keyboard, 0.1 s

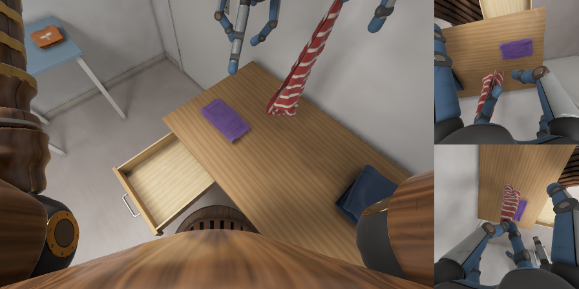R 292 205 485, -1 100 9, -99 0 -15, 0, tips 0 -2 177, 115 0 177, 9 7 182, -116 0 177. L 71 312 481, 0 100 1, -97 0 25, 36, tips 0 28 178, 146 0 157, 0 -28 179, -146 0 158. Base. Head 0 63. Camera 1592, 0 89 45, 100 0 0

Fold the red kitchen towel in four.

-
